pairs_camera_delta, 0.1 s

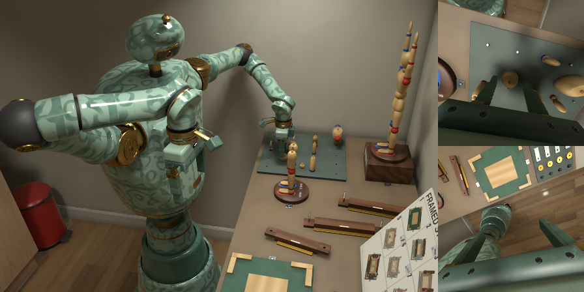R -66 84 889, 7 84 54, -39 52 -76, 110. L 266 18 1592, 8 84 54, 26 -54 80, 53. Base. Camera 953, -7 -84 -54

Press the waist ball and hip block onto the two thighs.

R: position x=+1 y=+0 z=+0 | L: position x=+4 y=+22 z=+11 rotation rx=+0.1 ry=+0.0 rz=-0.1 | base forward=+0 left=+0 turn_left=+0.0
